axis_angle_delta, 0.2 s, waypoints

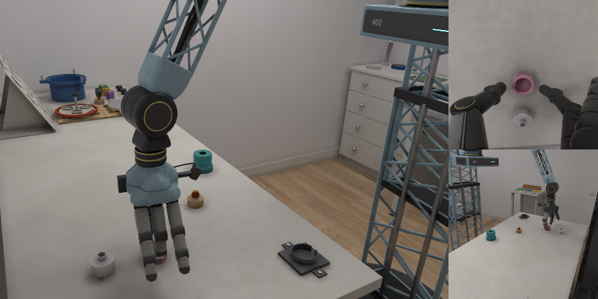R 802 105 51, 0 0 -100, 0 100 0, 66, tips 0 -46 176, 30 125 156, 0 43 178, -30 125 156. Base. Camera 925 796 539, -34 -86 -38, -93 36 3

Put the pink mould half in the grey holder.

position: -0.1 0.0 -1.2; rotation: 0.03 -0.90 0.43 0.1; gripper: 5.7; thumb: 0.0 0.5 0.0; index: 0.0 0.0 0.0; middle: 0.0 -0.5 0.0; ring: 0.0 0.0 0.0
base: 0.0 0.0 0.0
